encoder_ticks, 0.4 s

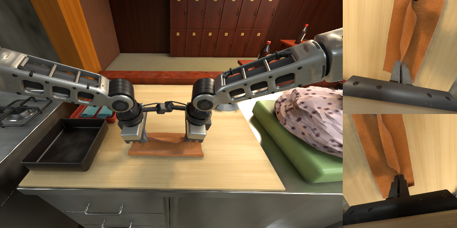R joints 111 21 -125 104 91 -51 -8, 457 -58 32, 22 10 -97, 98 -3 22, 2. L joints 109 30 -123 108 87 -54 -14, 453 94 33, 22 -11 -97, -97 3 -23, 3. Torso joints 474. Base. Head 0 40. Camera 125 0 415, 77 0 -64, 0 -100 0
3308,2287,621,3231,3081,1467,1953,2,3285,2387,648,3279,3035,1438,1885,3,474,0,0,2048,2048,2502

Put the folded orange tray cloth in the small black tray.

3304,2282,628,3193,3139,1454,1896,55,3277,2382,664,3236,3094,1419,1827,55,474,0,0,2048,2048,2503
